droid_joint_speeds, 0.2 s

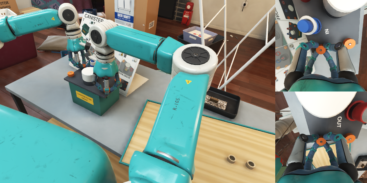R joints 106 30 -78 86 105 -88 138, 455 -12 135, -1 1 -100, 48 -88 -1, 19, tips 0 -17 123, 17 0 122, 0 16 123, -16 0 123. L joints 90 45 -62 74 -82 95 -110, 557 159 136, -3 -17 -99, -93 -35 9, 21, tips 0 17 122, 18 0 123, 0 -18 123, -17 0 122. Torso joints 315. Base. Camera -12 -280 566, 74 23 -63, 35 -94 6

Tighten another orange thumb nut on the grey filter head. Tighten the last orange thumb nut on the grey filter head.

[0.00, -0.01, 0.00, -0.01, 0.00, 0.00, 0.00, 0.88, 0.000, -0.049, 0.020, 0.050, 0.005, 0.025, 0.005, 0.054, 0.026, -0.059, 0.005, 0.026, 0.00, 0.00, 0.00, 0.00, 0.00, 0.00, 0.00, 0.94, 0.000, 0.036, 0.019, 0.069, -0.005, 0.040, -0.005, -0.050, 0.025, -0.050, -0.005, 0.022, 0.000, 0.000, 0.000, 0.00]
